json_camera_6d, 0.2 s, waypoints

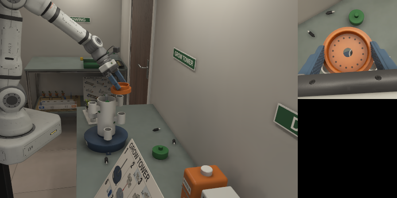R -134 -70 1239, 56 81 16, -21 33 -92, 78. Base. Camera 1509, 6 -93 -36
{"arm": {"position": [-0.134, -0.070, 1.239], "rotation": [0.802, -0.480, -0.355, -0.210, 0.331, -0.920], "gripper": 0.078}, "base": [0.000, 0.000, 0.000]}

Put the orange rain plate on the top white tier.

{"arm": {"position": [-0.180, -0.077, 1.239], "rotation": [0.785, -0.409, -0.466, -0.362, 0.308, -0.880], "gripper": 0.068}, "base": [0.000, 0.000, 0.000]}
